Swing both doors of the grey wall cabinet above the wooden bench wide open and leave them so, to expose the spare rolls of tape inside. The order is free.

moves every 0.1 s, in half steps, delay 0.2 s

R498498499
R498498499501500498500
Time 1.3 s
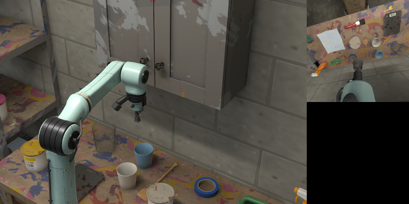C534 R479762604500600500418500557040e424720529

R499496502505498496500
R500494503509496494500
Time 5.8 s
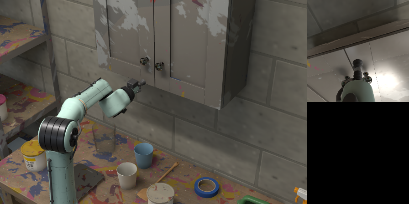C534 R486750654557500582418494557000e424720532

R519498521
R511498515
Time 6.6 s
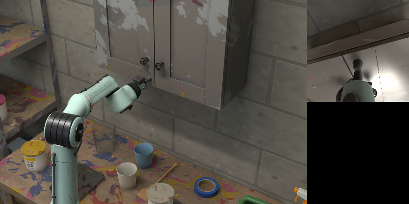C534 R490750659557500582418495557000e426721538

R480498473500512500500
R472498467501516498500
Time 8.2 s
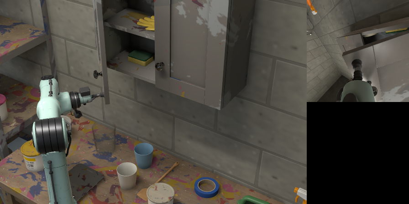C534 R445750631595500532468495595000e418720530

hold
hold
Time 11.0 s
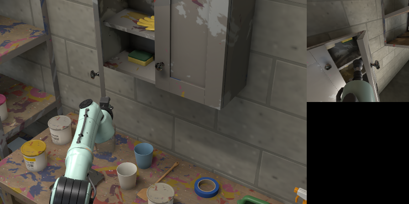C534 R453746617496506600400496496040e445732476

R519506538499464502500e597518547
R514508542500464503500e594522555
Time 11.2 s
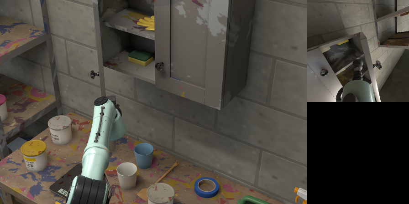C534 R456746620482508598402495482040e455734480

R502510541502468501500
R489510536502472501500
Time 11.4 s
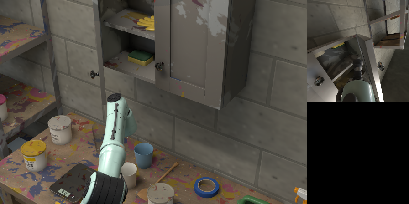C534 R458747625468507595405494469040e466736487

R474508526502476501500
R461506516503482502500
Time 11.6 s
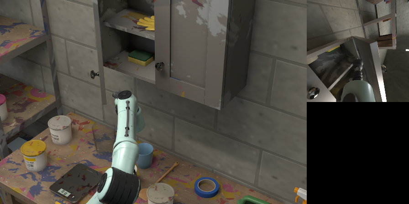C534 R457749630458506591409494458040e473738493

R452502502504488501500
R444500492503492500500
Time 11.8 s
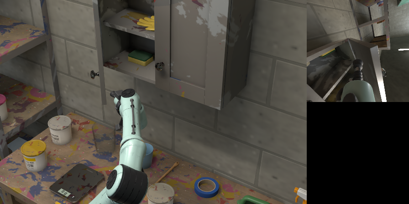C534 R453750632451505587413494452040e478740496

R429498489
R417498489500498500500
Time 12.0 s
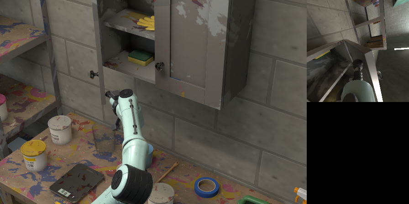C534 R447750631448504586414495449040e479741497

R405498496501498498500
R397498503503500500500
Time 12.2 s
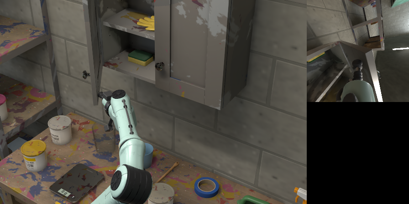C534 R439750630448504585415495448040e478740497

R393498512503504500500
R394498520500508500500
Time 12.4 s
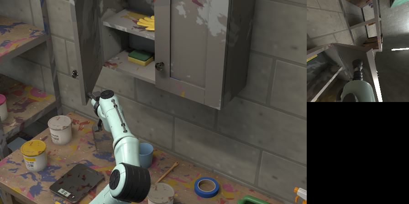C534 R427750631448503585415495448040e478739500

R397498530498512499500
R403498536500516497500e476478579
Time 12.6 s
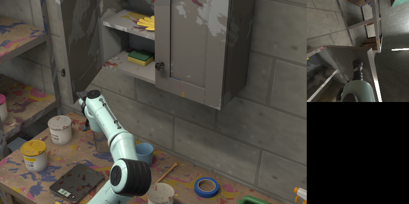C534 R416750633450503587413495451040e477737506

R413498539500516497500e468478578
R425500540498516499500e449472567
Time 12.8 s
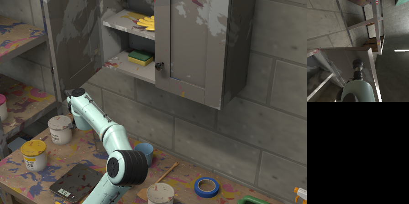C534 R408750636454504589411496454040e475736510

R438498534500516500500e442472550
R455498529500514500500e444476534
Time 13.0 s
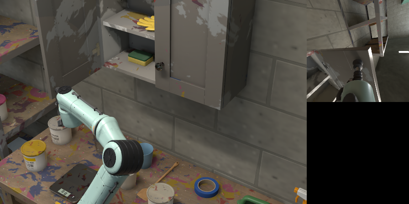C534 R397750642461505592408496461040e468731522

R472498519498510499500e456482520
R482498512500506500500e473490510
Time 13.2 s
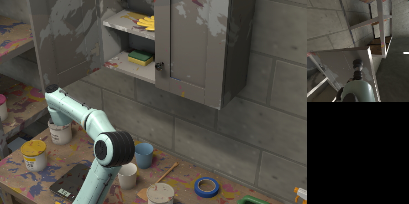C534 R392750645466505594406496466040e462728526

Re487494505
hold
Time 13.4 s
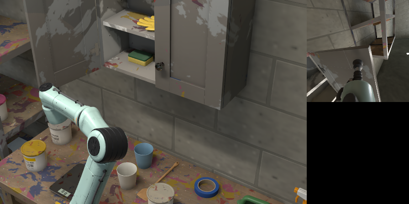C534 R390750647469505595405496469040e459727528

hold
R497498498
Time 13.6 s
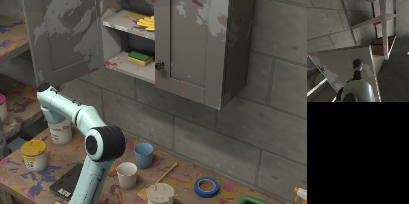C534 R390750647469505595405496469040e458727528

R498498499
R507498497500502500500
R518498498500506500500e509504494
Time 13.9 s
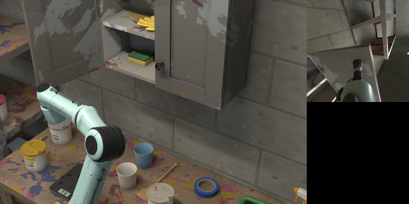C534 R389750647469505595405496469040e458727528

R536500498500510500500e516506492
R553500499502514501500e522508484
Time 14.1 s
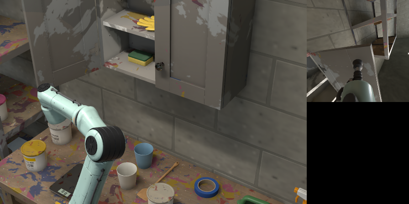C534 R392750647471505596404496471040e459727527

R572500495503518500500e526510477
R585500495503522500500e527512473
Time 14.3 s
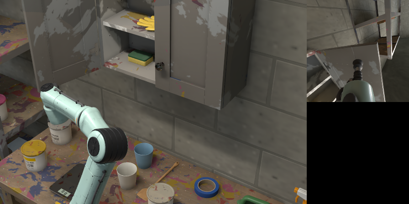C534 R396750647474505597403496474040e460728526

R595498494503524502500e527512470
R598498494502524501500e524512470
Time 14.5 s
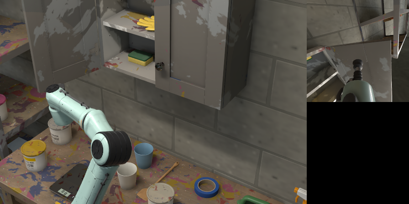C534 R405750647482504598402496482040e463729524

R598498494503526500500e519510470
R598498494503526500500e515508472
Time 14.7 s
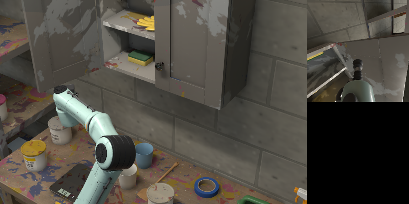C534 R419750646493503600400496493040e468731519

R598498494502526501500e513508472
R597498491502524501500e510508475
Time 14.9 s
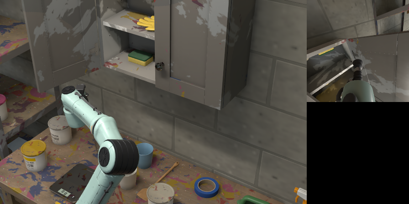C534 R427750646501502600400496501040e469731517

R597498491501524498500e508506476
R599498490500526500500e505506479
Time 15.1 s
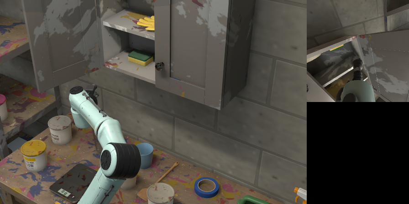C534 R441750645512501599401495512040e471733512

R597498488502526501500e506504482
R596498490503524500500e503504485
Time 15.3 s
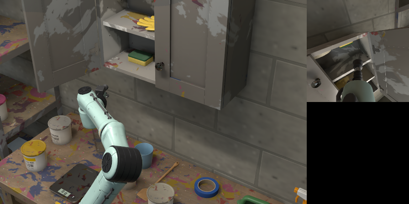C534 R450750644519501598402496519040e471733511

R597498491501524498500e500502490
R597498491500526500500e497500493
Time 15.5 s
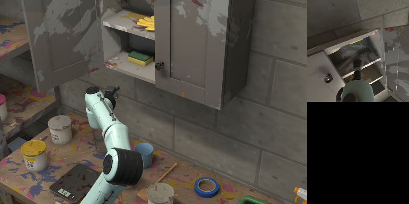C534 R464750643531500595405495531040e472734508

R593496490500526500500e498498499
R586496493500524500500e496498505
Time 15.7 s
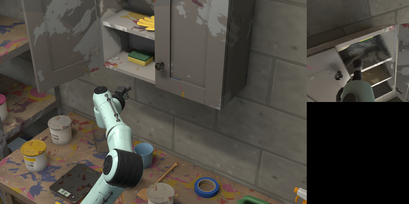C534 R475750642540500592408495540040e472734507

R573496498500520500500e495496511
R554498500500518500500e494494515
